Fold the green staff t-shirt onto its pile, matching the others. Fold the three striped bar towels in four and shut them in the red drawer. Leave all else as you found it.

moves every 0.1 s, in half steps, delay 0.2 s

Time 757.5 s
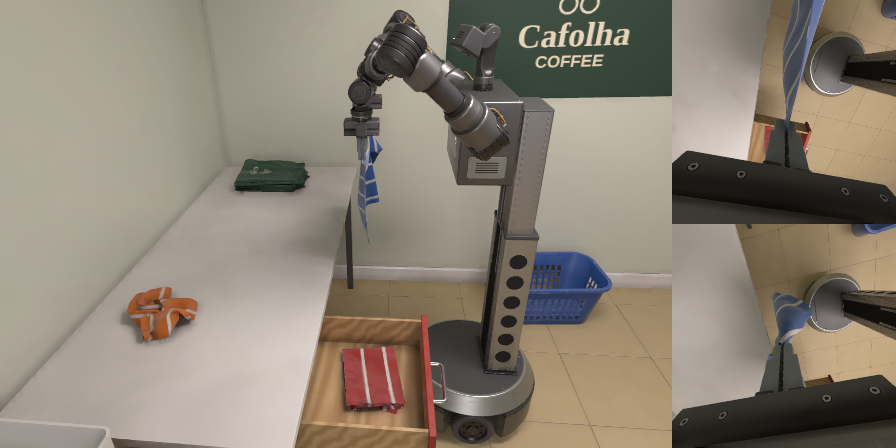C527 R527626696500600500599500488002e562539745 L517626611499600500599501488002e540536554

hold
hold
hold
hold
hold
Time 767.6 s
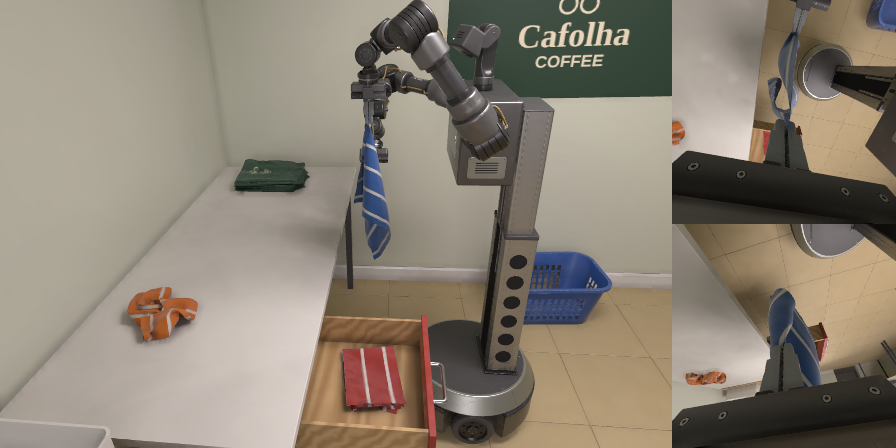C527 R530673676491578438599500486002e556595773 L525599637500600499599500486002e553523578

R499508488491500501500 L503466518
R500508493497500500500 L500480507
hold
hold
hold
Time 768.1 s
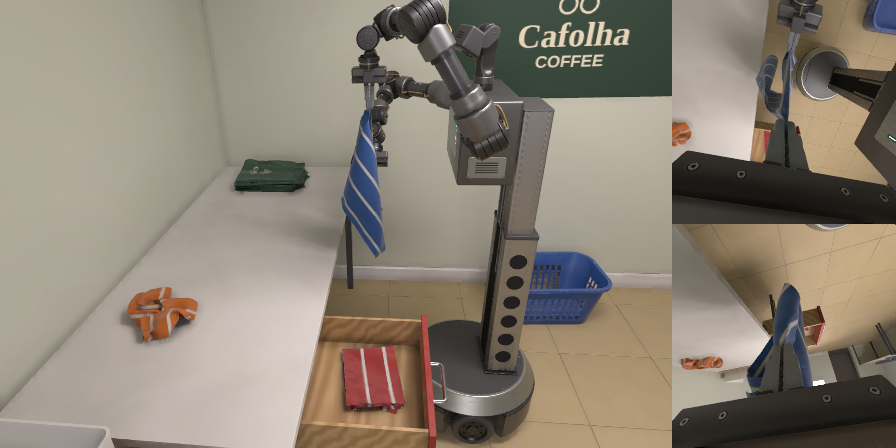C527 R530673672490570429599500486002e557600775 L526592642500600499599500485002e557520584

hold
hold
hold
hold
hold
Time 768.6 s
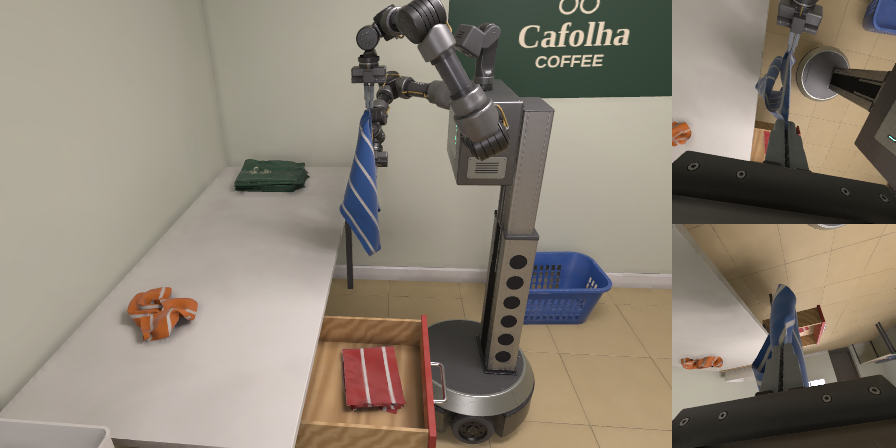C527 R530673672490570429599500486002e557600775 L526592642500600499599500485002e557520584

hold
hold
hold
hold
R507518510502500499524
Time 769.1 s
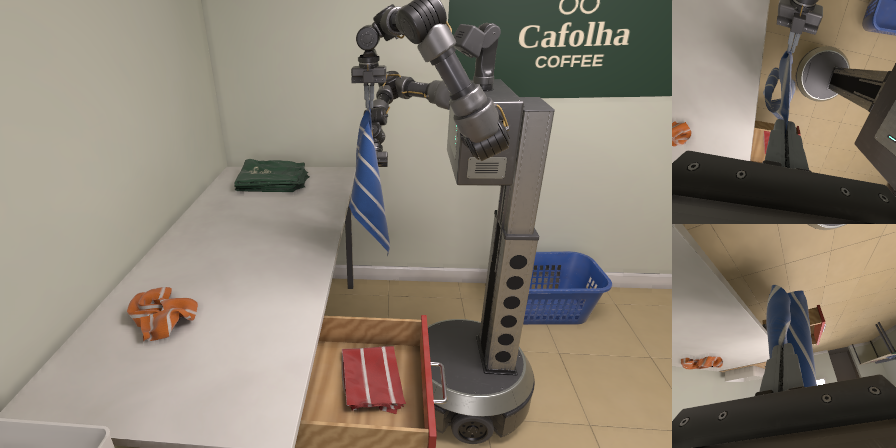C527 R530673672490570429599500486002e557600775 L526592642500600499599500485002e557520584

R508526519499500498530
R512532533494500499500
R509522540487500502526
R509522550481500504500
R508524553478500503504
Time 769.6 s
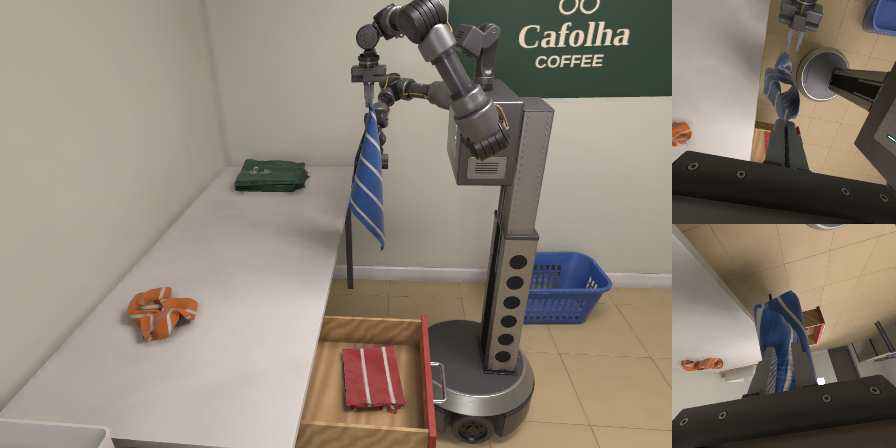C527 R531678676490567427599499486035e563605780 L525591642500600500599500486002e557520583

R508530549477500502500
R506536543475500503503
R505542538476500505500
R506546535478500503500e529538509
R506546530480500502500e520536503
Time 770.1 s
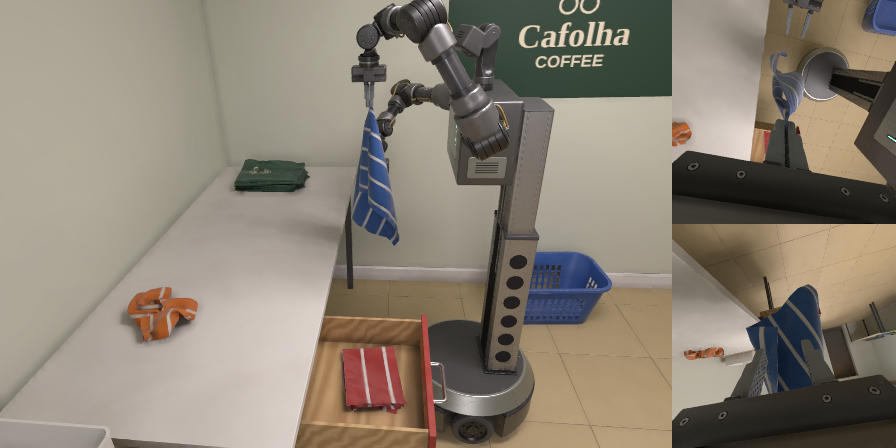C527 R533685688488551415599500486046e577616788 L526591642500600500599500485002e557520583

R505544524481500501504e510536497
R503536518485502503500
R503526510490502503500
hold
R500504500
